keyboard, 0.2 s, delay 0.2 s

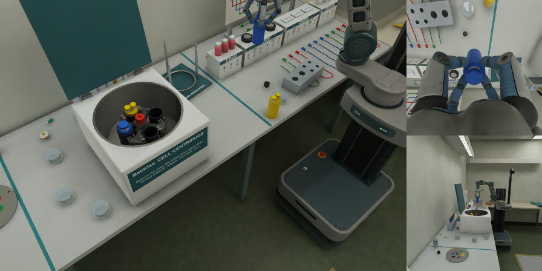R 220 702 1178, 0 100 0, -100 0 9, 42, tips 0 -30 156, 30 0 157, 0 31 157, -31 0 157. Base. Camera 1053, -1 77 64, 100 1 0

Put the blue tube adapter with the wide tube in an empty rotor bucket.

> x15 B 57 0 -0.1
